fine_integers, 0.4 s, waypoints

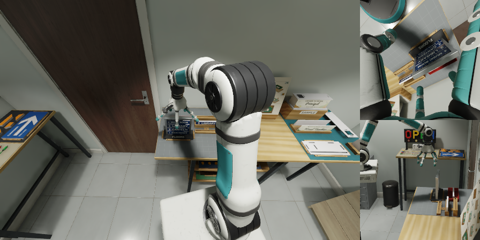R 571 55 290, 0 1 -100, 97 -25 0, 135, tips 0 -76 147, 112 -37 130, 45 62 147, -44 61 147, -112 -36 129. Camera 20 169 871, 66 -15 -73, -23 -97 0
57078,5537,29033,-24807,-19157,-73,13521,0,-7573,14674,11243,-3663,12956,4471,6150,14700,-4404,6078,14697,-11240,-3639,12948

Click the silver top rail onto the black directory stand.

57107,5534,29017,-24806,-19159,-73,15810,0,-9036,14675,11278,-3685,12944,5298,7254,14701,-5234,7201,14699,-11269,-3654,12919
